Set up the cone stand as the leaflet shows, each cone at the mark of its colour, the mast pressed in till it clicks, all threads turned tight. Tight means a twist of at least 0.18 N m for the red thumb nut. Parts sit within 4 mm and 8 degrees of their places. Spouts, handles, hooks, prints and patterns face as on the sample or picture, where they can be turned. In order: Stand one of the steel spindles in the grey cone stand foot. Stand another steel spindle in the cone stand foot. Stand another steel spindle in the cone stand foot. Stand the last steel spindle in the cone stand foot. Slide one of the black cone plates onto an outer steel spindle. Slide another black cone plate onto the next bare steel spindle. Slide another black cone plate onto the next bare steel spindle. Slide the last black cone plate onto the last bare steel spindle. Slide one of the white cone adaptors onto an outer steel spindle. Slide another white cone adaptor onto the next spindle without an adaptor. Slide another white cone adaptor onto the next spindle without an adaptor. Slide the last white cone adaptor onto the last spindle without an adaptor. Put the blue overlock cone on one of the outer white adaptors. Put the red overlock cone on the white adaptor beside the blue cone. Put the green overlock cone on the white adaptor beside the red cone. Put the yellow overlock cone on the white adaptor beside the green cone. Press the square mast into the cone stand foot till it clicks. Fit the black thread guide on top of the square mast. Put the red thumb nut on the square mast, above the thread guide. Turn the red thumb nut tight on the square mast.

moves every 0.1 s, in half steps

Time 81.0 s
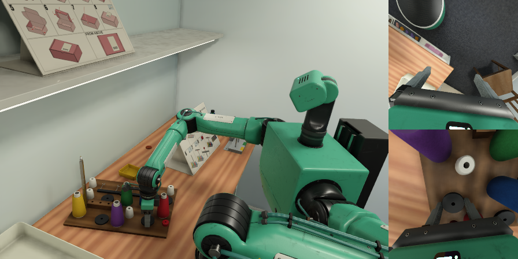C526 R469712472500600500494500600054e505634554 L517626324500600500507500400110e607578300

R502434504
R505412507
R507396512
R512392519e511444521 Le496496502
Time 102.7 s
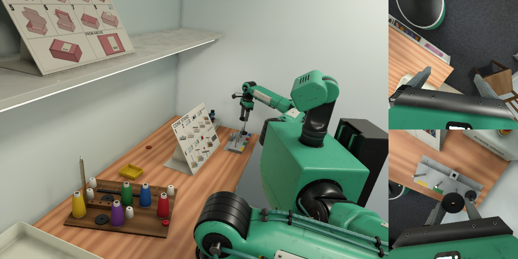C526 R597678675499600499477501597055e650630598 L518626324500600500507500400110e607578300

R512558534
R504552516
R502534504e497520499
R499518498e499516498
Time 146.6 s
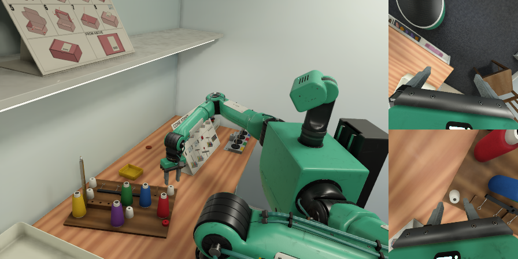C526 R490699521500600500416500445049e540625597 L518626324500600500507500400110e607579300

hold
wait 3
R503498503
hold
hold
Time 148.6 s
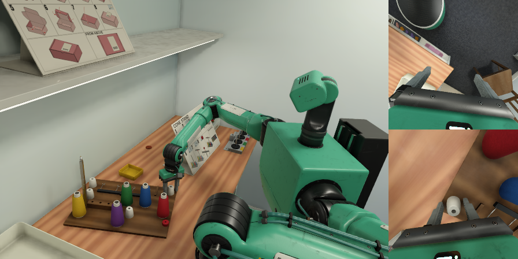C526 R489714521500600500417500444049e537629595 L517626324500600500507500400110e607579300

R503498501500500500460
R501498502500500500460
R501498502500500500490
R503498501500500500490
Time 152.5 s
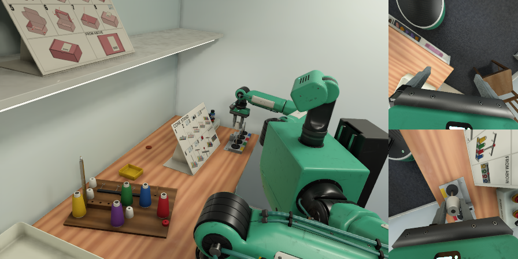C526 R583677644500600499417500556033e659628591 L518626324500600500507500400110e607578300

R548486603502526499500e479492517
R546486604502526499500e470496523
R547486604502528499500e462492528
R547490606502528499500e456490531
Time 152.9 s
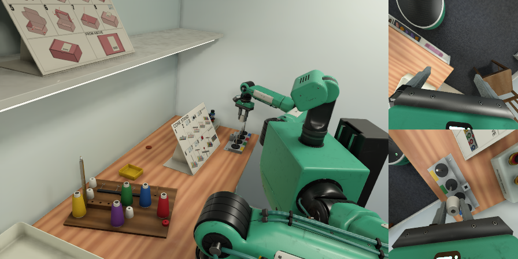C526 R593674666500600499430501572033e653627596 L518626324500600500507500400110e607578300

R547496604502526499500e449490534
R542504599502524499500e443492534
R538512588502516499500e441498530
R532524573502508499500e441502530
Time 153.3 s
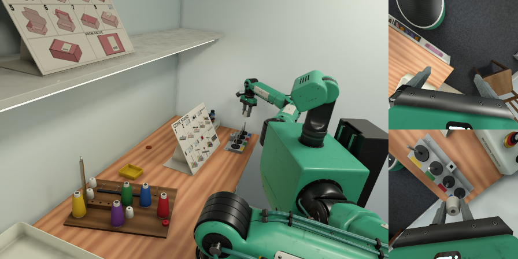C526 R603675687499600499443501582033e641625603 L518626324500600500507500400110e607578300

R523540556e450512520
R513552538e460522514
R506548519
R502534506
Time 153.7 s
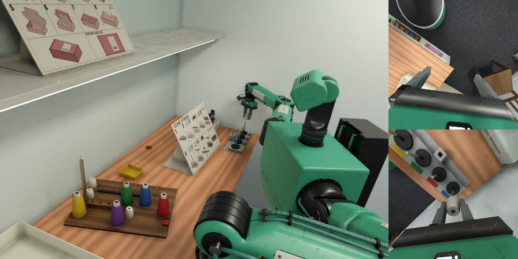C526 R606685696500600499444500583033e633629607 L517626324500600500507500400110e607578300

R499516498
R499506498
hold
hold
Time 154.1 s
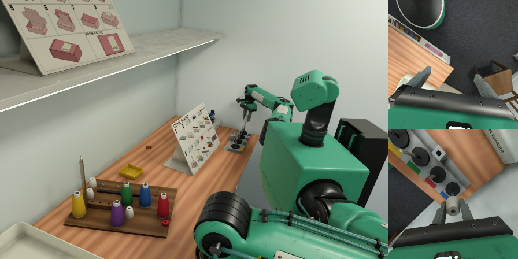C526 R606688696500600499444500583033e632630607 L518626324500600500507500400110e607578300

R501498497
hold
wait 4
R501496497
R500496496
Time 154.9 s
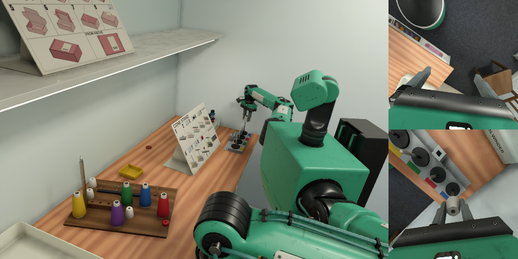C526 R606688696500600499444500583033e633630607 L518626324500600500507500400110e607578300

hold
hold
hold
R496496495
R492494490
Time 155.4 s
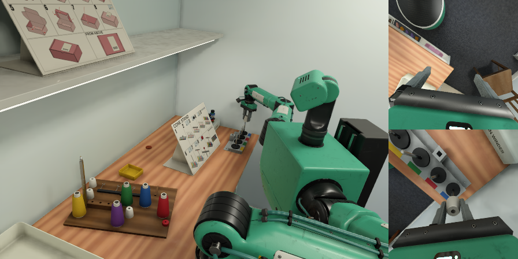C526 R606688695500600499444500583033e633630607 L518626324500600500507500400110e607578300

R494496491
R500500496
R501502497
hold
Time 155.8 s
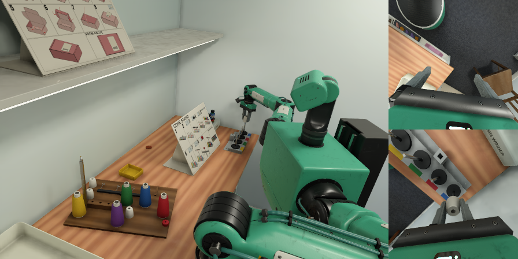C526 R605688694500600499444500583033e634630606 L518626324500600500507500400110e607578300

hold
R502498499
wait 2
R502502499
R503506501
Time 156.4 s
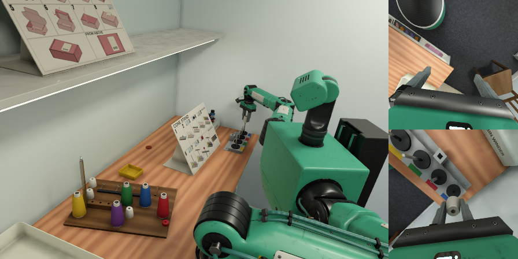C526 R605688694500600499444500583033e634630606 L518626324500600500507500400110e607578300

R504508500
R502510499
R501510497
R501508497
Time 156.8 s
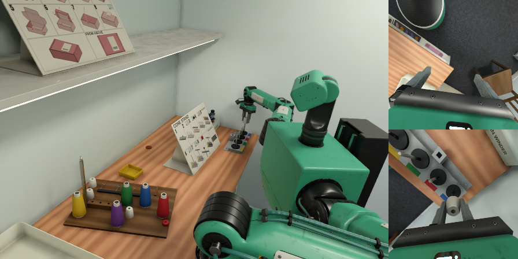C526 R605691694500600499444500583033e634631606 L518626324500600500507500400110e607578300

hold
R502500499
hold
hold
R502510499
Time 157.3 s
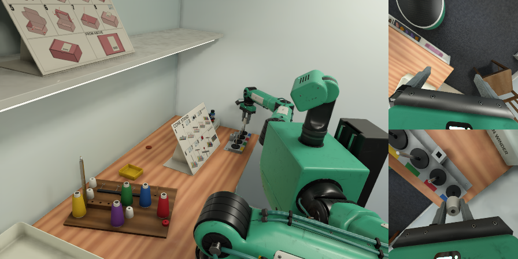C526 R605692694500600499444500583033e634631606 L518626324500600500507500400110e607578300

R502526499
R502546499
R502558499e490532502
R501558502
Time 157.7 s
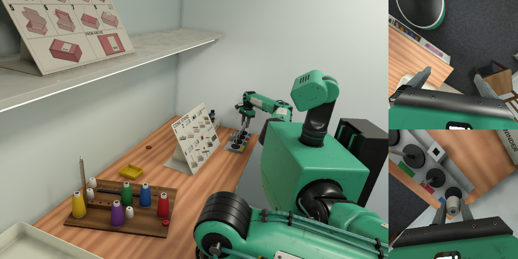C526 R605699694500600499444500583033e632635606 L518626324500600500507500400110e607578300

R501548502
R502532499
R502520499
hold
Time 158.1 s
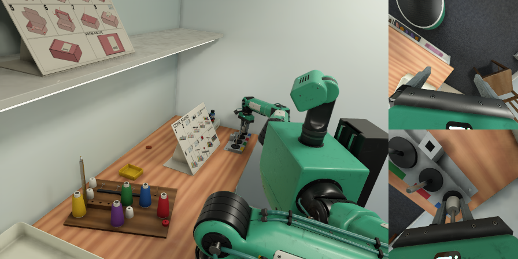C526 R605709695500600499444500583033e630639607 L518626324500600500507500400110e607578300

R501500497
hold
hold
R502498499500500500510
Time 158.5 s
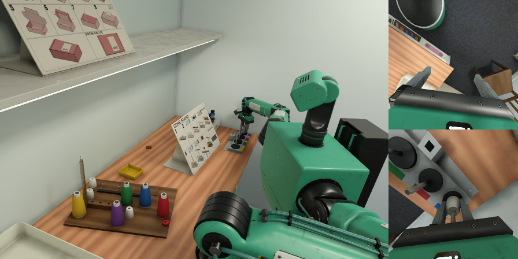C526 R605709695500600500444500583033e630639607 L518626324500600500507500400110e607578300

hold
hold
hold
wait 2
R502482499
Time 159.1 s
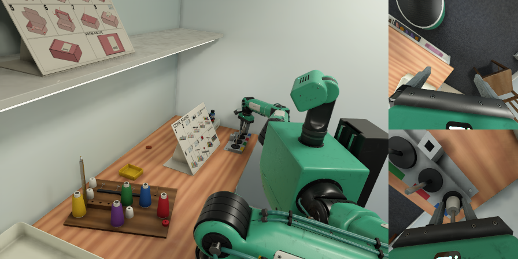C526 R605709695500600499444500583043e630639607 L518626324500600500507500400110e607578300

R502462499
R503436497
R500412496
R498396490e523462493
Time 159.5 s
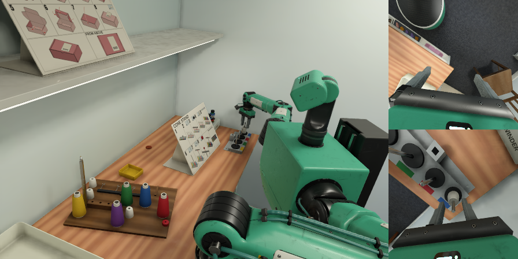C526 R605697695500600500444500583043e633633607 L518626324500600500507500400110e607578300

R491396478e532466487
R480414450e551474477
R467438423500498500500e563482470
R461458404500496500500e567492464
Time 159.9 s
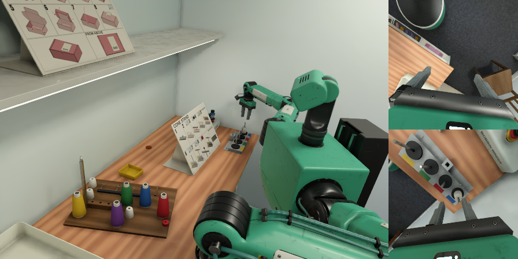C526 R601679685500600500444500583043e643627602 L518626324500600500507500400110e607578300

R458474396500494500500e561496464
R455484395499494503500e550504469
R455492393498494501500e541506473
R452494392498492501500e533508476
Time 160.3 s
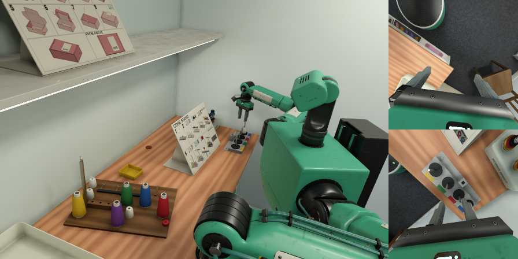C526 R592675664501600501440500580043e654627595 L518626324500600500507500400110e607578300

R452498392498492501500
R450500393497492503500
R451502395497494503500e516504487
R447500396498494501500e505508496
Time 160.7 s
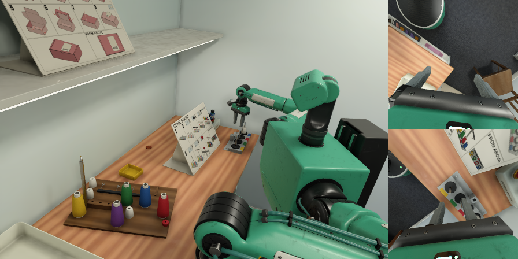C526 R581675642500600501436500577043e659627591 L518626324500600500507500400110e607578300

R445500397498494501500e498510501
R442500398498492501500e489504509
R441500401498492501500e482504514
R441500401498492501500e471504520
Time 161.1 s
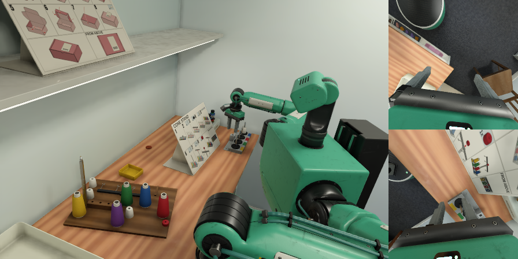C526 R569675621501600501432500574043e657629593 L518626324500600500507500400110e607579300

R437498403499494503503e467498524
R438502404498494501500e456504531
R435498408498494501500
R433498409498492501500
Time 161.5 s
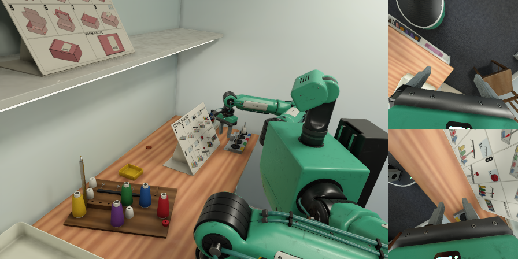C526 R556675601500600501429500570046e648628599 L518626324500600500507500400110e607578300

R434500410498492501500
R432498411498492501500e411498542
R430498412498494501500e403500542
R427498415498494501500e390496538
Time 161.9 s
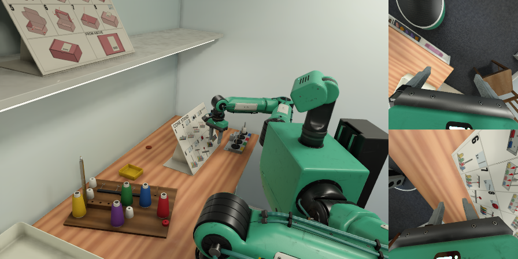C526 R541675583500600500425500566046e629627608 L517626324500600500507500400110e607579300

R427498415498492501500e382488533
R427498415499492503500e376488524
R428500417501494502500e373492517
R427498415500494500500
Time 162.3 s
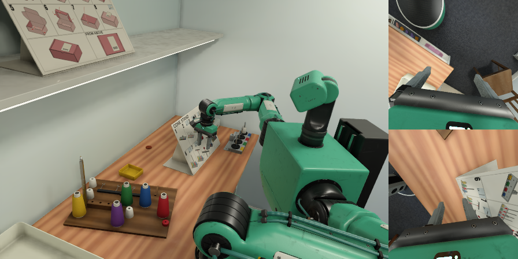C526 R525675565500600501422500563046e604625614 L517626324500600500507500400110e607578300

R427498415498494501500
R427498415498492501500
R427498415498492501500
R427498415498492501500e371492468
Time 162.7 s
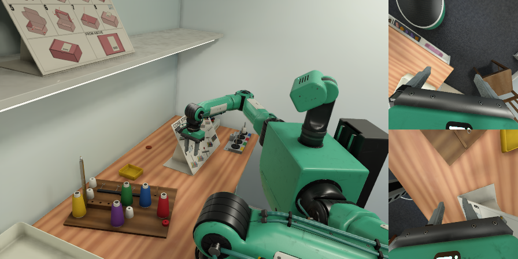C526 R509675547501600500419500558046e575623612 L517626324500600500507500400110e607579300

R427498415501494502500e375488462
R428498417501494502500e381490456
R428498417501494502500e387492449
R425498416498492501500
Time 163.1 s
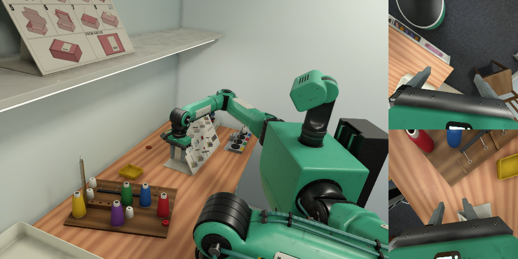C526 R495674531500600501417500555046e549621603 L517626324500600500507500400110e607578300

R426496418498492501500
R428498417498494501500
R428498417501494502503
R428502417501492502500
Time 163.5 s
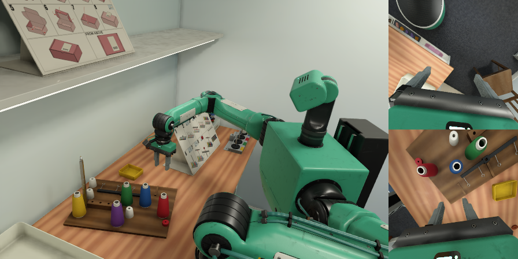C526 R477674511501600500414500550049e529621588 L517626324500600500507500400110e607579300

R428506417499492503500e421498418
R428514419499494503500e430502418
R430520423499494503500e435504414
R437530430500494500500
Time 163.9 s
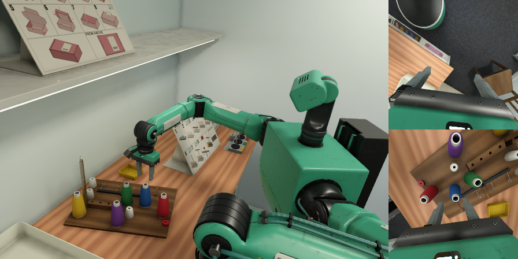C526 R461677493500600500411500546049e513621571 L517626324500600500507500400110e607579300

R446536442
R458548454
R467556466499498503500
R478564477
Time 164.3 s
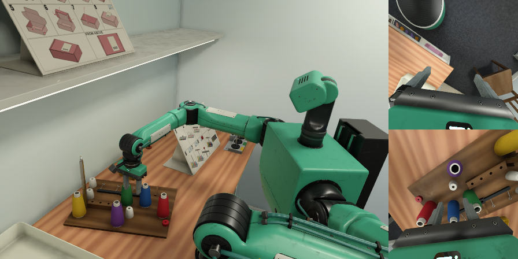C526 R451687482501600500410500544049e506626558 L517626324500600500507500400110e607579300

R485566484
R493556494
R498538501
R501518502
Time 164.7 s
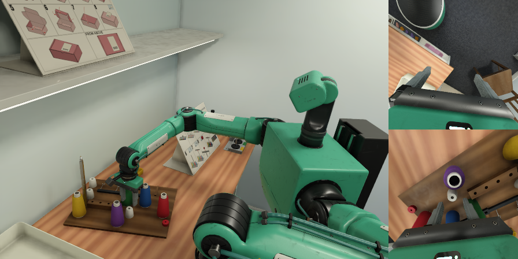C526 R449699480500600500410500544049e504632554 L517626324500600500507500400110e607579300

R503504501
R503500501
hold
hold
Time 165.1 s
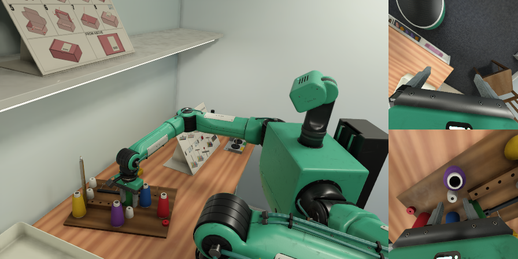C526 R449700480500600500410500544049e504632554 L517626324500600500507500400110e608579300

hold
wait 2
R504498505
hold
hold
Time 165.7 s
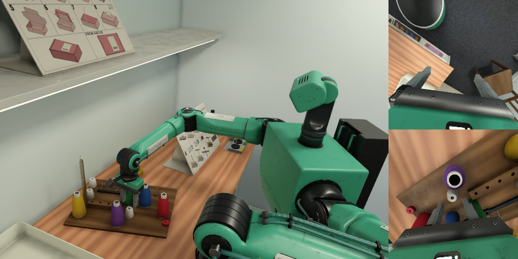C526 R449700480500600500410500544049e505632554 L517626324500600500507500400110e607579300

hold
R502508499
R501520497500502500500
R503534497
R502542499
